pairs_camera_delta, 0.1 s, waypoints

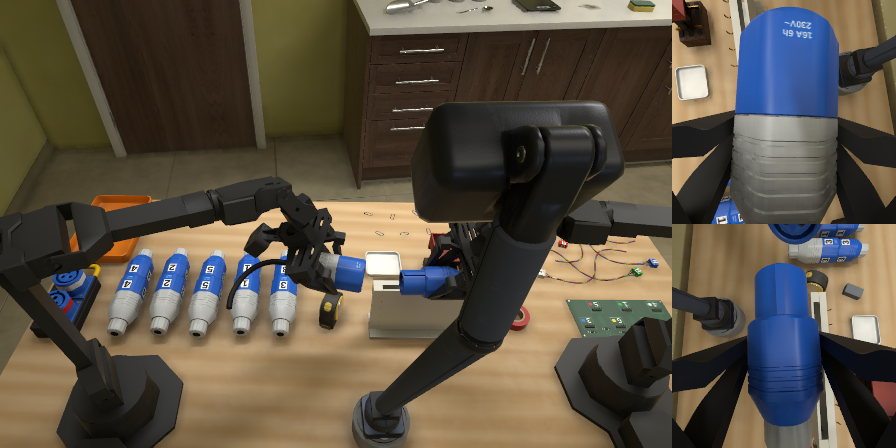R 167 102 778, -54 59 60, -3 -72 69, 52. L -3 97 802, 42 72 56, -19 67 -72, 52. Camera 836, 2 -72 -70

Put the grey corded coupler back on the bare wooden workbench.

R: position x=+17 y=+6 z=-2 rotation rx=+1.4 ry=-0.5 rz=-0.1 grip=-10 | L: position x=-13 y=-12 z=+6 rotation rx=-0.1 ry=+4.4 rz=+4.3 grip=-10
